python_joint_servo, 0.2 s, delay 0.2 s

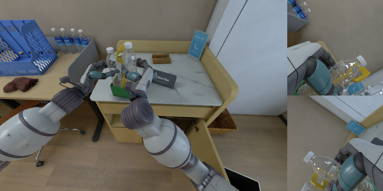R joints 46 10 -48 133 -43 -72 133, 638 84 1124, 77 63 2, 63 -78 1, 47, tips 20 22 153, 29 89 154, 6 89 154. L joints 31 54 -17 129 5 -21 138, 673 182 1082, 45 -89 1, -89 -45 -1, 47, tips 21 -23 153, 29 -91 154, 6 -90 154. Torso joints 449. Base. Head 3 49. Camera 210 4 1402, 66 3 -75, 5 -100 0
right.servo_j([0.801, 0.182, -0.845, 2.319, -0.746, -1.260, 2.327])
right.gripper.move(0.047)
right.move_thumb(0.020, 0.022, 0.153)
right.move_index(0.029, 0.089, 0.154)
right.move_middle(0.006, 0.089, 0.154)
left.servo_j([0.542, 0.943, -0.294, 2.259, 0.094, -0.363, 2.405])
left.gripper.move(0.047)
left.move_thumb(0.021, -0.023, 0.153)
left.move_index(0.029, -0.091, 0.154)
left.move_middle(0.006, -0.090, 0.154)
torso.move(0.449)
base.move(0.000, 0.000, 0.000)
head.move(0.052, 0.849)

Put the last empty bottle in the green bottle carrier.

right.gripper.move(0.032)
right.move_thumb(0.021, 0.040, 0.150)
right.move_index(0.030, 0.077, 0.152)
right.move_middle(0.006, 0.083, 0.152)
left.servo_j([0.467, 0.869, -0.287, 2.195, 0.043, -0.278, 2.356])
left.gripper.move(0.032)
left.move_thumb(0.023, -0.040, 0.150)
left.move_index(0.030, -0.080, 0.152)
left.move_middle(0.006, -0.083, 0.153)
